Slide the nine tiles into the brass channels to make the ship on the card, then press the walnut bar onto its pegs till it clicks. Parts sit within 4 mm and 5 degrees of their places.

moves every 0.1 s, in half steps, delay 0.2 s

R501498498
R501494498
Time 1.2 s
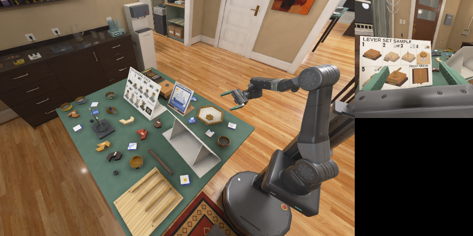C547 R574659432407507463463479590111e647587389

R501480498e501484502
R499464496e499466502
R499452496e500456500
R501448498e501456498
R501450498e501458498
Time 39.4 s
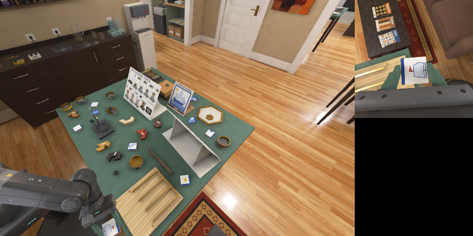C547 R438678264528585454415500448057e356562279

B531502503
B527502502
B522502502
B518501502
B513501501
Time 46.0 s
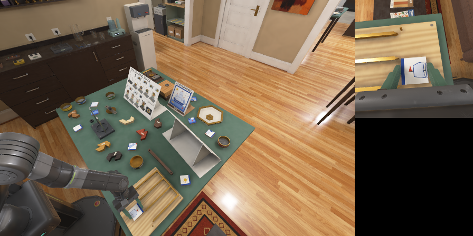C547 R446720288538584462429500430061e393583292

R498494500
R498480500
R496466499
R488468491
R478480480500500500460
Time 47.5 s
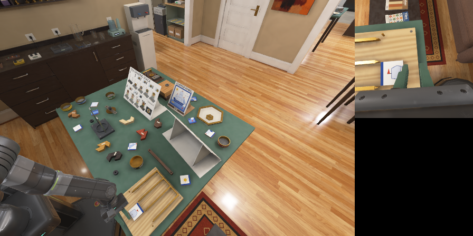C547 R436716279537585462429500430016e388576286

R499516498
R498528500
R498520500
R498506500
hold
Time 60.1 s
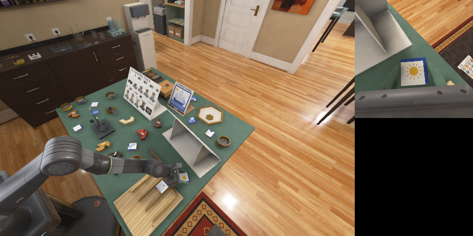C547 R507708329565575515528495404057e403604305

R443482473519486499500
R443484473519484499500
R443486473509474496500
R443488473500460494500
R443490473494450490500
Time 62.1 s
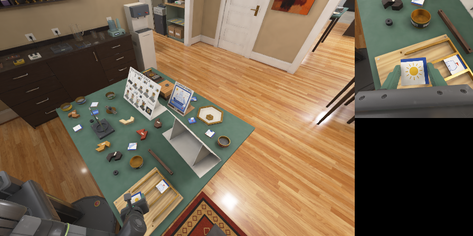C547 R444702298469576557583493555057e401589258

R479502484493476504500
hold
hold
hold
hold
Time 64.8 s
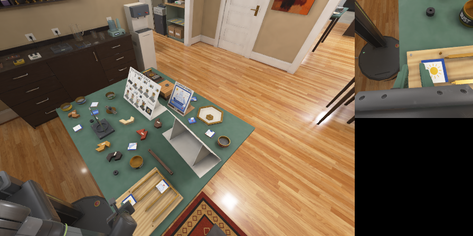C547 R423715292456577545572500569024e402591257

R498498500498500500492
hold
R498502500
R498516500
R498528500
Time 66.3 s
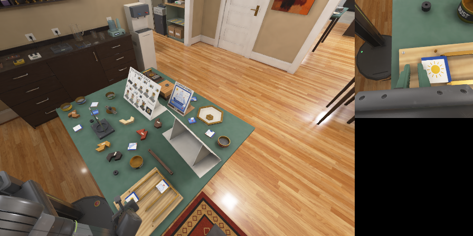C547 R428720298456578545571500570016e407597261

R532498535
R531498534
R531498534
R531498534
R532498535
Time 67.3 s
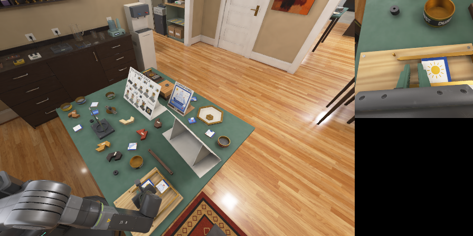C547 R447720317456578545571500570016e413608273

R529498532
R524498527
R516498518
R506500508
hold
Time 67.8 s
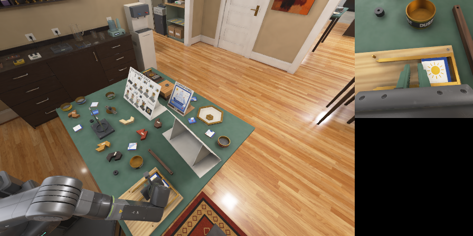C547 R455720325456578545571500570016e415614278

hold
R490472491500502500500
R482446483500506500500
R477434484502518507500
R475440494507530514500
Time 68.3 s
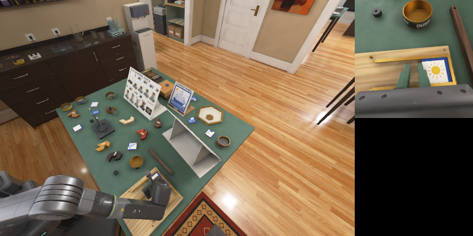C547 R454714324457578546573500569016e413609277

R476454504508544525500
R477466509511554532500
R480478514512556536500
R482484514511556540500
R484486515510556542500
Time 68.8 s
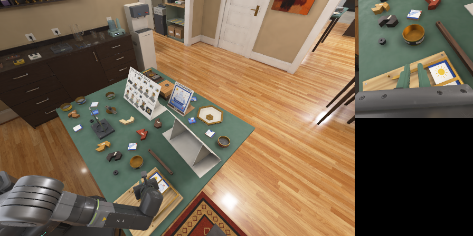C547 R449704324463565566591513539016e408599271

R484488515510554544540
R484490515510552544540
R486490513507552545540
R485490511507550547540
R485492511507548547540
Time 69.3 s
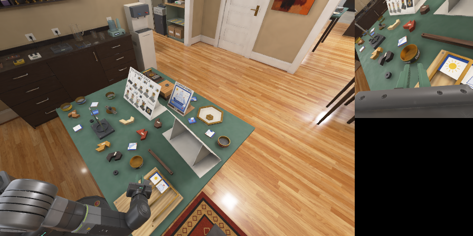C547 R446701328480546586587549494017e407597270

R484492513507548547526
R484492513506548549500
R485492511508548549500
R485494509506548549500
R485494509506548551500
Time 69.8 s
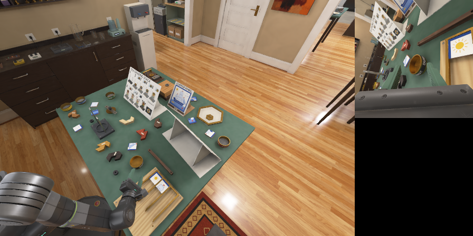C547 R442699331503536593546582466074e405594274

R483494510508546551500
R483496510508546549500
R483496510509548548500
R481494510511548548500
R479496509511548548500
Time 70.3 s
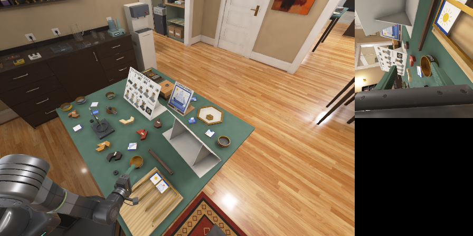C547 R439698334527537589487593466074e399588285

R480496507513548547500
R479496509515548547500
R479494509515550545500
R479494509518550544500
R477496509521550540500
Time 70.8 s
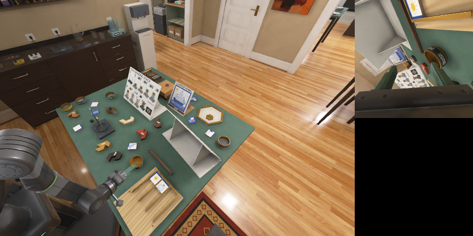C547 R434697336548543577437578496074e389581300

R478496507523552539500
R477494509528552538500
R477494509530552536500
R480496507531550534500
R480496505533550531500
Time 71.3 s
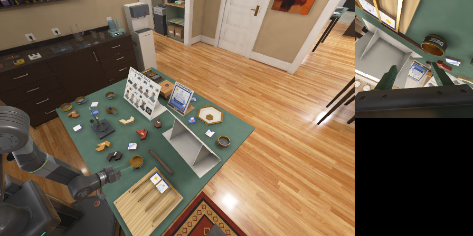C547 R428696339564548560423545545074e375576314

R480494505536550530500
R480494507538550530500
R480494505540550529500
R480496505541550527500
R480496505541548527500
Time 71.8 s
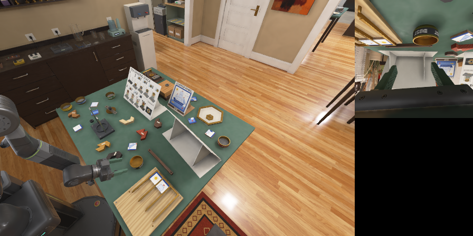C547 R422695341574551544448502585074e363573322

R480496505543548525500
R483496504544548523500
R483496504544546523500
R481498503544546523500
R483498504546548524500
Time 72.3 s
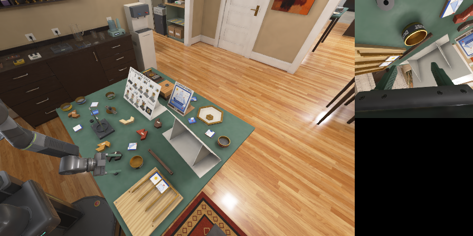C547 R417694343579553530495457590074e355569324

R482498506546548524500
R483496504546546522500
R481498503544546521500
R483496504544548521500
R483498504546548522500
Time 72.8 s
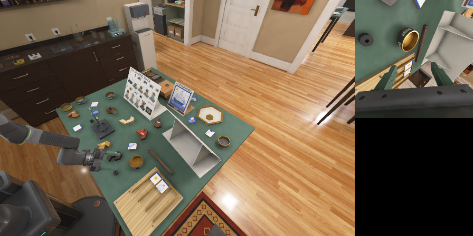C547 R412693345578559519541428556074e350566321

R483498504547548520500
R482498506545548519500
R480498505544548521500
R483500504544548521500
R483498504544548521500
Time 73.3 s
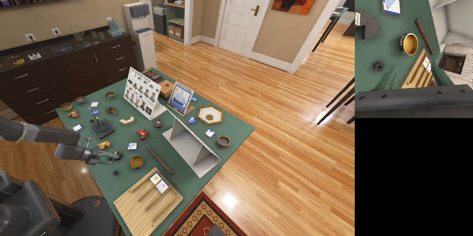C547 R407693347573568511568427498074e348562317

R480498505542548521500
R480498505542550521500
R482498506542552521500
R482498508542552521500
R480500507540550520500
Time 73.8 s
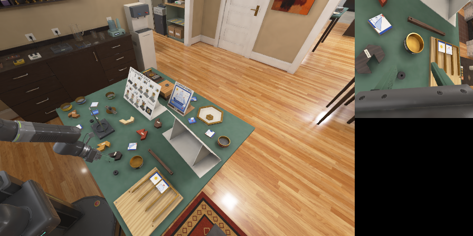C547 R402693349562578508562457434074e347560312

R482500506536548519500
R489498501524530512500
R496498499509510504500
hold
hold
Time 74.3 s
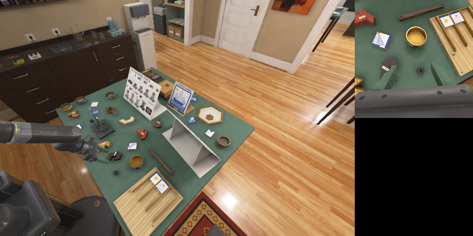C547 R398692351555583509539484409074e347558309

hold
hold
R501500496
hold
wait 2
R494498500514522510500
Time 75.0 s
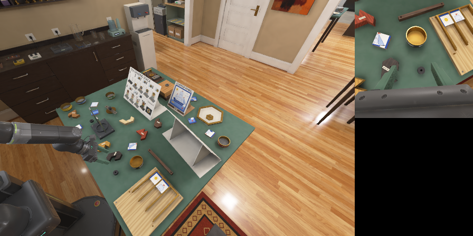C547 R398693351555583510540484409074e348559309

R486498505529540517500
R489498503522530512500
hold
hold
hold
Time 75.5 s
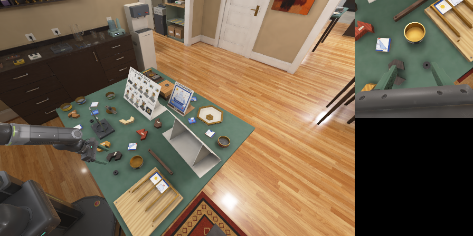C547 R396693352550586511522500402074e348558307

B499500501
B493501510
B483502526
B471502544
B462502556
B458503562
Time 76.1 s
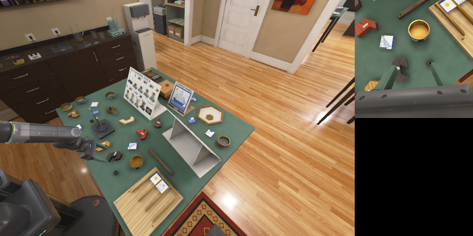C547 R386693363549586515529500404074e341558315

B459503561
B464503554
B473502540
B486501523
B494502512
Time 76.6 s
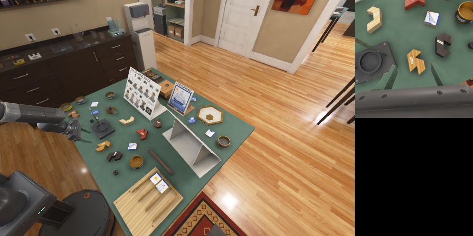C547 R353693390546586523547499412074e317558334

B491507517
B482514534
R493500503500500500500 B473521550
B468525560
R497498500 B466525562
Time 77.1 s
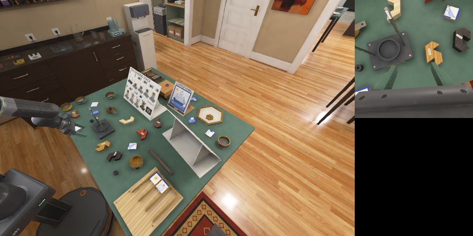C547 R339693402543586528555500417074e307558346

B469523558
B475519547
B483513532
B492505514
hold
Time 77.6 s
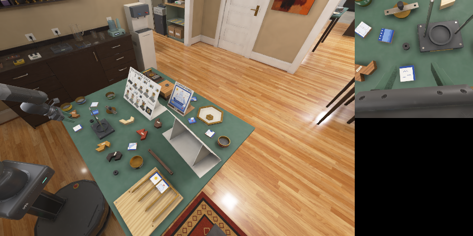C547 R303693429537586536571499429074e286558365

hold
hold
hold
hold
hold
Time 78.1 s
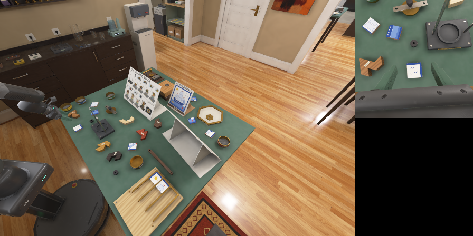C547 R302692429536586537572500430074e286558365

R489530491
R477562486503502500500
R472568485
R478554485
R488530490
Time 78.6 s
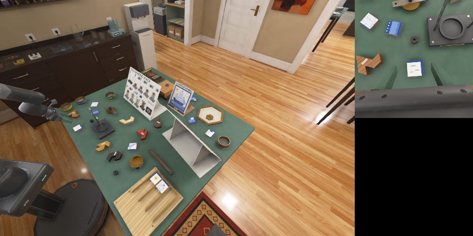C547 R298701428536585537571500430074e282563375

R497510494
hold
hold
R514528506
R526556514
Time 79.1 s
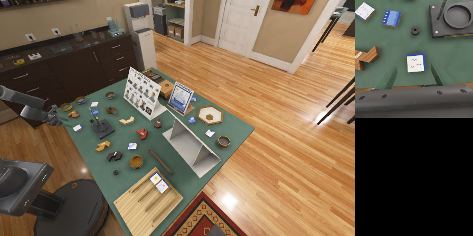C547 R296707426536585537571501430074e280566379

R526562514
R518552508
R513544505
R507538505
R504522502
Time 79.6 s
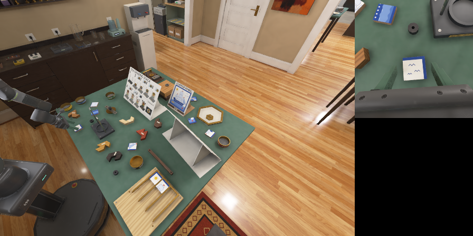C547 R301720429536586537571501430074e282578392

R501506499
hold
hold
R501500499499500499476
hold
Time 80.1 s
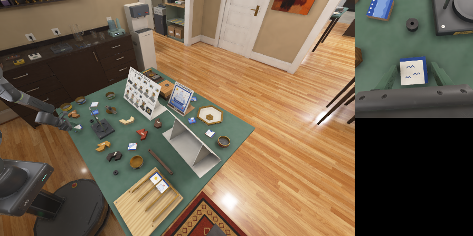C547 R302724430536585537571500430074e281580395

hold
R500498497
hold
hold
R501492499501500501492
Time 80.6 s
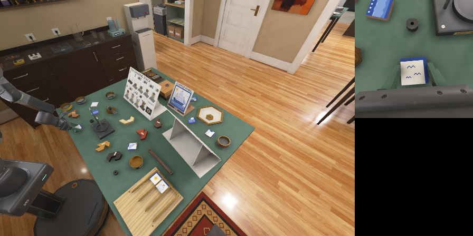C547 R302724430537585537571499430057e281580395

R501462499504500502500
R507432493507500499500
R527426470506498500500
R550438445501494501500
R574462424497494503500
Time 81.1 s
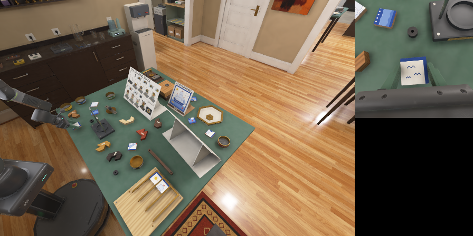C547 R304713428537584540571502430057e283571385

R586482410494496505500
R590490403494506508500
R589490402497516511500
R589492402501526516500
R589492402505536517500
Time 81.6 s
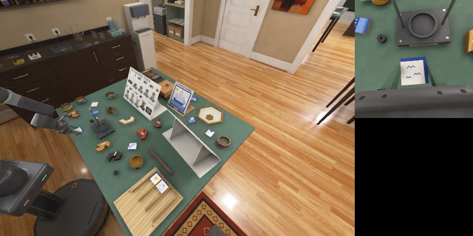C547 R326706404531588537570505429057e301562368

R590492403509542516500
R590492403512542516500
R590490403514542512500
R590490403515542511500
R592490405514536506500
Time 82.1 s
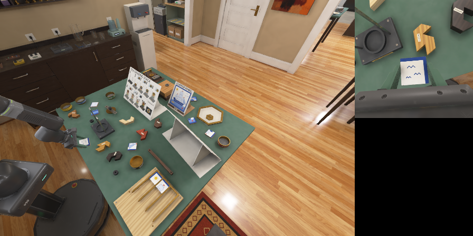C547 R350704378530589534538522410057e319559348

R592492405511526503500
R592492408509514498500
R592492408505504493500
R593494406503498492500
R592496405502496490500
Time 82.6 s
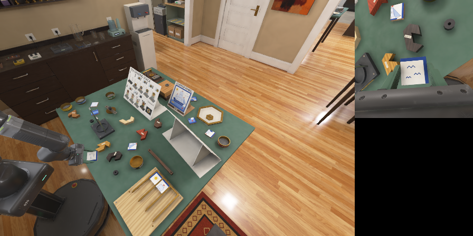C547 R375702352536586537519532407057e332560328

R592496405500494489500
R590496406499490490500
R589496407496486490500
R589498407495484488500
R589498407493484487500
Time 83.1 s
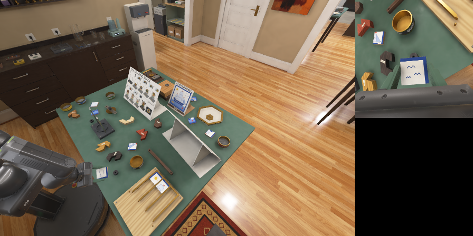C547 R402702324540582541531530410057e342566311

R589500407492482488500
R589500407489480488500
R589500407488478490500
R587500406486476491500
R587502406485476489500
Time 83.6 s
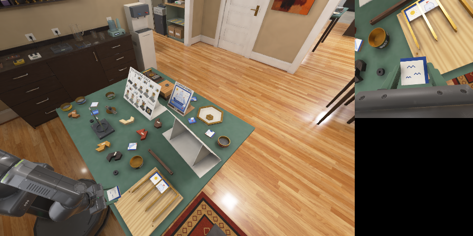C547 R424702300540582542549520415057e352576298

R587502406482476489500
R584500411482478489500
R569500428485482492500
R549500447486488494500
R525498474492494497500
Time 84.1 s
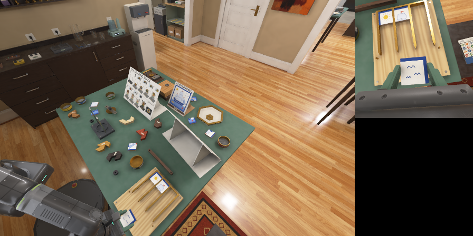C547 R446703276537585538567504426057e362590287

R506496495497498497500
hold
hold
hold
hold
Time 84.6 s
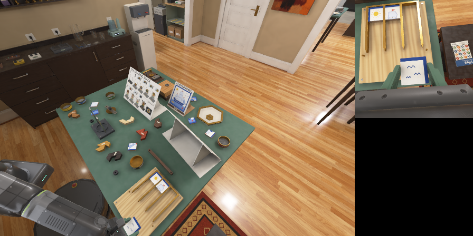C547 R449703272538585536569500428057e364593286

R497498503
R496498504
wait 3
R515526516
R530554530
R533566532500498500500
R523556525500498500500
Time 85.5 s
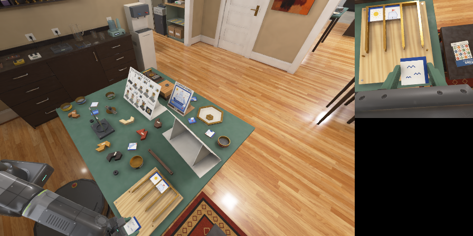C547 R451707275538585536569500428057e367597288

R512544516
R507534510500500500510
R503520506500500500509
hold
hold
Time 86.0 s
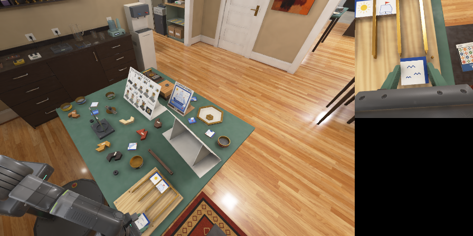C547 R457721279537586536570500429057e373607289

hold
hold
R496498498
R488488490
R478478479
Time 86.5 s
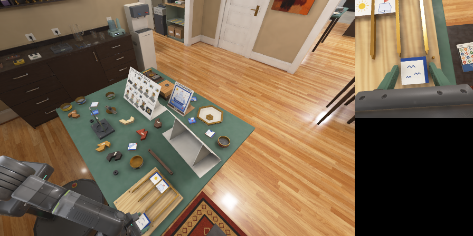C547 R457721279537586536570500429066e373606289

R466478469
R462486464500500500460
R474504475500500500460
R490516493500500500460
R499516501
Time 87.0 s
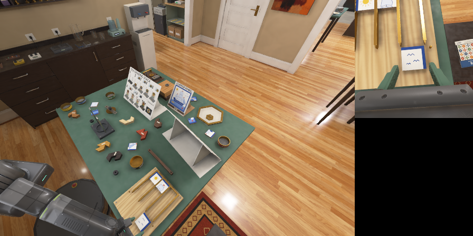C547 R449717272537585536570500428066e369602284

R499504501500500500460
R497498503500500500478
hold
R499498501
hold
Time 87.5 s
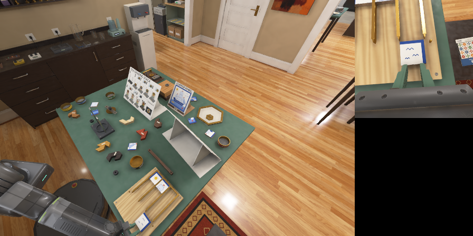C547 R449720272537585537570500428026e369603284

hold
hold
R508498512499500499500
R519498521
R524500526
R524500526
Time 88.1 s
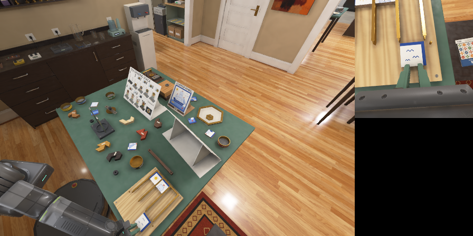C547 R451720274537585536570500428017e370604286

R526500531
R530500535
R532500538
R534500537
R534500537
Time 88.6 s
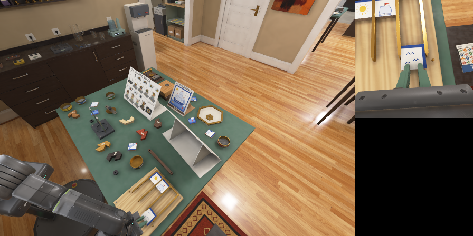C547 R460720282537585536570500428017e374607291

R534500537
R533500535
R531500537
R533500535
R534500537
